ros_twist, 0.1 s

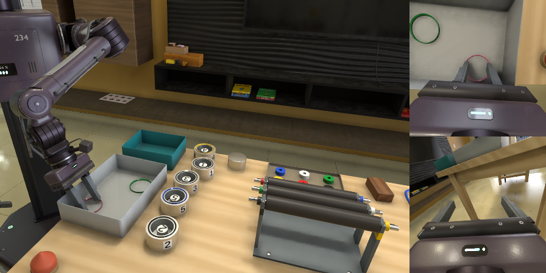R 398 -144 664, 37 93 -7, 90 -38 -21, 110. L 579 75 771, 35 26 -90, 61 -80 0, 41. Camera 1235 -18 1283, -73 51 -46, 55 83 4

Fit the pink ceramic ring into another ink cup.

right_twist: {linear: {x: 0.000, y: 0.000, z: 0.000}, angular: {x: 0.00, y: 0.00, z: 0.00}}
right_gripper: {position: 0.110}
left_twist: {linear: {x: 0.006, y: 0.008, z: 0.030}, angular: {x: 0.00, y: 0.00, z: 0.00}}
left_gripper: {position: 0.043}
